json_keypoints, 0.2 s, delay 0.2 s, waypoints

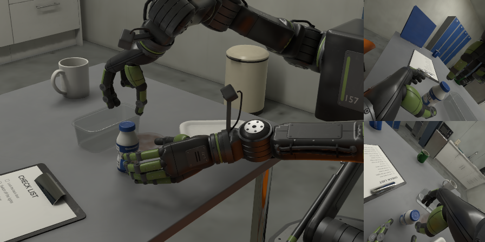R 608 -299 147, -1 2 -100, 11 -99 -2, 50, tips 15 15 124, 23 80 125, 6 79 125, -10 40 66, -21 39 59. L 611 -246 65, 5 -95 -30, -100 -6 0, 78, tips 15 -1 124, 21 -93 125, 4 -93 125, -12 -94 122, -28 -95 107. Camera 1236 392 562, -68 -59 -44, -66 75 2
{"right": {"points": [609.5, -301.0, 267.3, 604.7, -264.1, 148.0, 612.2, -333.5, 146.6], "thumb": [14.8, 14.7, 124.2], "index": [23.4, 79.8, 125.1], "middle": [6.0, 79.3, 125.4], "ring": [-10.0, 40.0, 66.2], "little": [-21.0, 39.0, 59.2]}, "left": {"points": [604.1, -131.4, 101.5, 561.9, -248.5, 65.4, 659.4, -242.9, 65.4], "thumb": [15.4, -0.6, 124.3], "index": [20.8, -93.4, 125.2], "middle": [4.1, -92.9, 125.4], "ring": [-12.3, -93.9, 121.8], "little": [-27.7, -95.2, 106.9]}}

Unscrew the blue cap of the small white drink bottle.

{"right": {"points": [609.6, -301.1, 267.6, 604.4, -264.0, 148.3, 612.3, -333.4, 146.9], "thumb": [14.8, 14.6, 124.2], "index": [23.9, 79.6, 125.5], "middle": [6.0, 79.2, 125.5], "ring": [-10.5, 40.3, 67.0], "little": [-21.5, 39.0, 60.0]}, "left": {"points": [604.0, -137.6, 99.5, 566.5, -254.5, 63.5, 655.1, -249.2, 63.4], "thumb": [15.4, -5.6, 124.3], "index": [20.8, -87.4, 125.2], "middle": [4.1, -87.9, 125.4], "ring": [-12.3, -88.9, 121.8], "little": [-27.7, -91.3, 108.9]}}
